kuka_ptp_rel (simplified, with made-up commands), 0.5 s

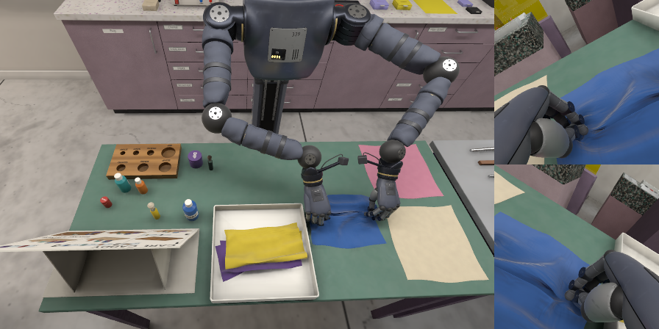R joints 64 6 -88 74 25 -60 83, 610 95 18, 8 19 -98, 100 4 9, 0, tips 14 57 117, 22 48 123, 3 53 124, -12 50 122, -27 52 110. L joints 76 55 -105 95 35 -34 80, 602 260 18, 9 -18 -98, -100 -5 -8, 0, tips 15 -57 116, 23 -49 123, 3 -54 124, -13 -51 121, -27 -53 109. Torso joints 741. Base. Camera 978 -197 826, -59 6 -80, 6 100 3

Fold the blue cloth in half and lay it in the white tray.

R: PTP_REL {A1 2.79, A2 0.85, A3 0.17, A4 2.84, A5 2.67, A6 -2.42, A7 -0.12}
R: SET_middle({middle_x 0.3, middle_y -0.9, middle_z -0.1})
R: SET_little({little_x 0.1, little_y -1.0, little_z 0.0})
L: PTP_REL {A1 4.14, A2 1.44, A3 -1.15, A4 2.68, A5 3.88, A6 -1.75, A7 -2.16}
L: SET_thumb({thumb_x -0.1, thumb_y -1.1, thumb_z 0.0})
L: SET_index({index_x 0.0, index_y 2.6, index_z -0.9})
L: SET_middle({middle_x 0.4, middle_y 1.4, middle_z 0.2})
L: SET_ring({ring_x 0.0, ring_y 1.0, ring_z 0.0})
L: SET_little({little_x -0.2, little_y 1.1, little_z 0.0})
